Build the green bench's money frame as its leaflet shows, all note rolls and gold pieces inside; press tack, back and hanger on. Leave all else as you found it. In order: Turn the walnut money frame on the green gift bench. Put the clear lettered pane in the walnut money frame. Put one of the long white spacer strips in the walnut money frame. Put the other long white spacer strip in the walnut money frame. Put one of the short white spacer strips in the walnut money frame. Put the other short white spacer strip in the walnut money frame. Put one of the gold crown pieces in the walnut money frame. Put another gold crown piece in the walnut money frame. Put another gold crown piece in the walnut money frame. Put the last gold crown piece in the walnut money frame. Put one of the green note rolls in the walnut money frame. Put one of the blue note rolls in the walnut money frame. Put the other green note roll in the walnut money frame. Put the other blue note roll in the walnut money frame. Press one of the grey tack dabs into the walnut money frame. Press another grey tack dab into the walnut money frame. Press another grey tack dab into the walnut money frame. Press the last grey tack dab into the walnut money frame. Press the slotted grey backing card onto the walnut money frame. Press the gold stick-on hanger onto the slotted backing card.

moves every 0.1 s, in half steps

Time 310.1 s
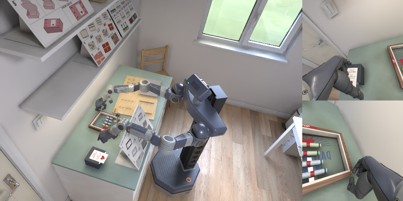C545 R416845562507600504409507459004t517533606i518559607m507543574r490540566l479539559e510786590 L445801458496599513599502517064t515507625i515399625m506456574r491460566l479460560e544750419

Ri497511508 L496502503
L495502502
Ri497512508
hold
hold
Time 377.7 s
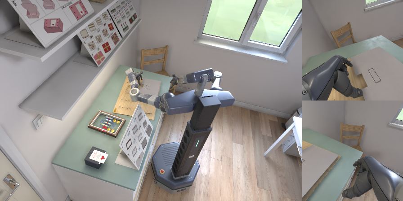C545 R578834655454589504510501599056t515500625i515597626m507544572r490540564l479539559e679777626 L501836662537593495484501401055t515501625i515405626m507456574r491460566l479461560e491791564

R409502478505508513500t500503501i500495501m499500499r500500499l500501499e412524521
R410502478505508512500t500497499i500499499m500500502r500500502l500500501e412524515 Le504504506
R419502478504508511500t500502500i500499500m500500501r500500501e420526508 L501496498
R439500484503506508500t500505500i500498501m500500498r500500498l501500498e437518502
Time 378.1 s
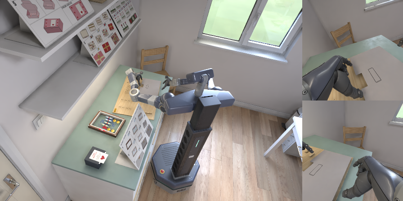C545 R559835651448585509516499599056t515499625i515596626m506543574r490540566l478539559e660782629 L501836662537593495484501401058t515503625i515404626m507456574r491460566l479461560e491792564

R463500489502504505500t500498500i500501500m500500501r500500501l501500500e460510500
R486498493i500501499m500500501r500500501
R497498496i500503498
Ri500502499l500500501
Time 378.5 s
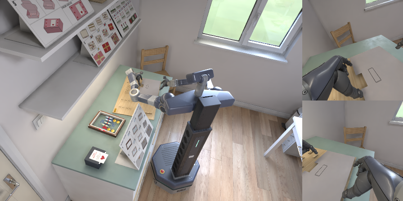C545 R555835650447584511518499598058t515497625i515596625m506543574r490540566l479539559e654783629 L501836662537593495483501401058t515503625i515404626m507456574r491460566l479461560e491792564

hold
R503500499
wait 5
R504498500 L504496497
L504496495
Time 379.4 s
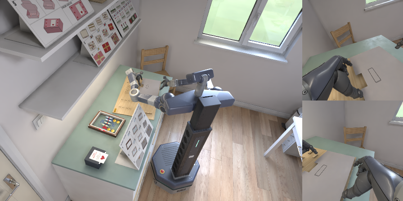C545 R555835650447584511518499598058t515497625i515597625m506543574r490540566l479539560e655783629 L501835662537593495483501401058t515503625i515404626m507456574r491460566l479461560e491792564

hold
hold
hold
R502506496 L499506497e502496505
R501516494 L497512496
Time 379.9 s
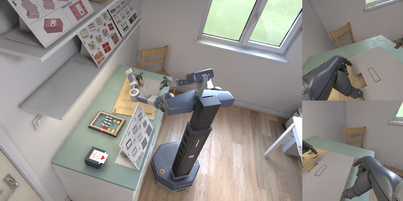C545 R555835650447584511518499598058t515497625i515597625m506543574r490540566l479539560e655783629 L501836662537593495483501401058t515503625i515404626m507456574r491460566l479461560e491792563

R499520493500498500500 L496516494
R499522493 L496520494500498500500
R500524491502498501500 L495522493
R498526490e498514499 L495522493
